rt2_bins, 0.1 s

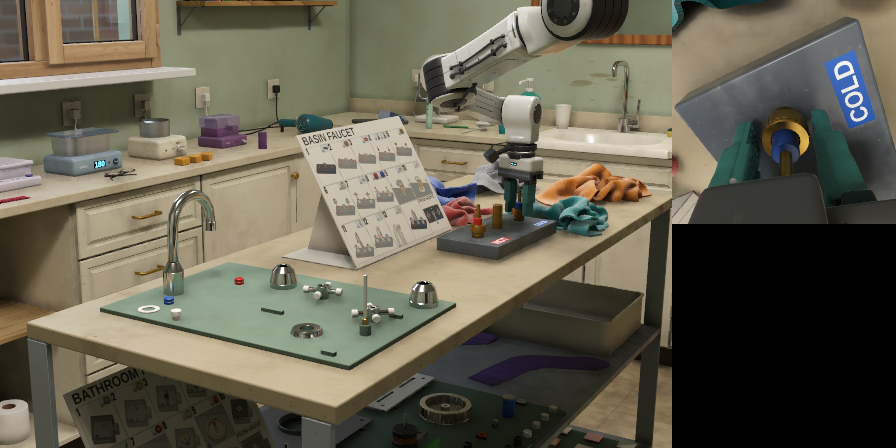R 471 -517 62, 0 -1 -100, -82 57 0, 41. Base. Camera 272 1689 529, 27 -94 -23, -96 -28 0

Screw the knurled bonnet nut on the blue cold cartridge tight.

0 128 128 128 128 129 166 144 128 128 128
